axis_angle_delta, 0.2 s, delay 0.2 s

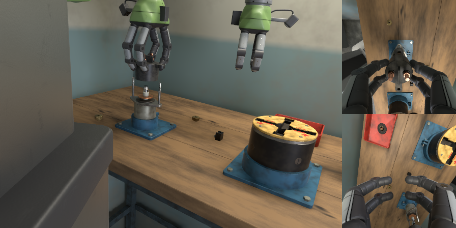R 479 -310 172, 0 1 -100, -99 17 0, 24, tips 18 -20 131, 18 20 131, -18 20 131, -18 -20 131. L 459 -69 169, 0 1 -100, 86 -50 0, 43, tips 18 29 146, 18 -30 146, -18 -29 146, -18 29 146. Camera -175 -173 274, 94 6 -34, 9 -99 7

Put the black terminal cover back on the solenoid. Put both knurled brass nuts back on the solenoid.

right position: 0.2 -2.7 0.0; rotation: -0.06 0.01 1.00 9.3; gripper: 2.5; thumb: 0.0 0.0 0.0; index: 0.0 -0.1 0.0; middle: 0.0 -0.1 0.0; ring: 0.0 0.0 0.0
left position: 0.0 0.0 -2.7; rotation: -0.90 0.42 -0.11 0.3; gripper: 2.8; thumb: 0.0 -0.9 -0.2; index: 0.2 1.3 -0.3; middle: 0.2 1.3 -0.3; ring: 0.2 -1.1 -0.2
